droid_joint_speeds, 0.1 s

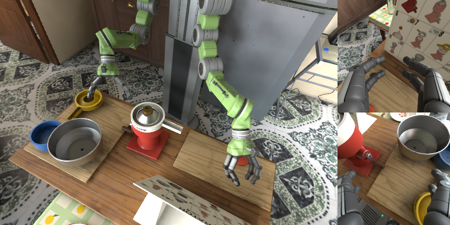R joints -12 -30 62 86 47 -100 98, 518 -34 162, 48 38 -79, 62 -79 0, 126, tips 19 -87 138, 18 87 139, -18 87 138, -18 -87 138. L joints 44 -9 57 60 21 -75 111, 517 615 150, 51 49 -71, 69 -72 0, 40, tips 18 28 147, 18 -28 147, -18 -28 146, -18 28 146. Torso joints 733. Base. Camera 902 520 807, -56 -33 -76, -57 82 5

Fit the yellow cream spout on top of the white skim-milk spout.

[0.01, -0.24, -0.06, 0.19, -0.54, 0.31, 0.51, 0.00, 0.000, 0.000, 0.000, 0.000, 0.000, 0.000, 0.000, 0.000, 0.000, 0.000, 0.000, 0.000, 0.00, 0.00, 0.00, 0.00, 0.00, 0.00, 0.00, 0.68, 0.000, 0.000, 0.000, 0.000, 0.000, 0.000, 0.000, 0.000, 0.000, 0.000, 0.000, 0.000, 0.000, 0.000, 0.000, 0.00]
